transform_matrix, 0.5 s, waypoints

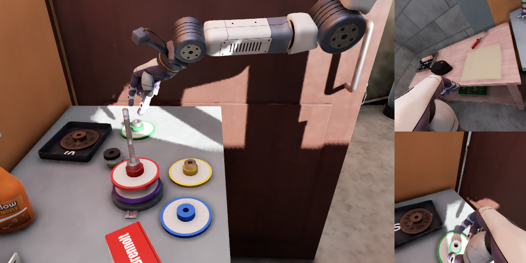R 440 -593 79, 43 1 -90, 2 -100 0, 28, tips 15 17 124, 15 76 126, 6 44 74, -10 40 66, -21 39 59. L 465 208 216, 0 0 -100, -100 0 0, 96, tips 15 12 123, 21 -106 124, 4 -106 125, -13 -107 122, -28 -104 102. Base. Camera 663 61 410, -45 -73 -52, -85 53 -1
right matrix: 0.903 0.023 0.429 0.440 0.021 -1.000 0.009 -0.593 0.429 0.001 -0.903 0.079; gripper: 0.028; thumb: 0.015 0.017 0.124; index: 0.015 0.076 0.126; middle: 0.006 0.044 0.074; ring: -0.010 0.040 0.066; little: -0.021 0.039 0.059
left matrix: 0.000 -1.000 0.000 0.465 -1.000 0.000 0.000 0.208 0.000 0.000 -1.000 0.216; gripper: 0.096; thumb: 0.015 0.012 0.123; index: 0.021 -0.106 0.124; middle: 0.004 -0.106 0.125; ring: -0.013 -0.107 0.122; little: -0.028 -0.104 0.102
base: 0.000 0.000 0.000

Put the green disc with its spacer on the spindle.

right matrix: 0.902 -0.071 0.426 0.439 -0.063 -0.997 -0.032 -0.600 0.427 0.002 -0.904 0.046; thumb: 0.015 0.018 0.124; index: 0.015 0.075 0.126; middle: 0.007 0.044 0.074; little: -0.021 0.039 0.060
left matrix: 0.000 -1.000 0.000 0.466 -1.000 0.000 0.000 0.208 0.000 0.000 -1.000 0.216
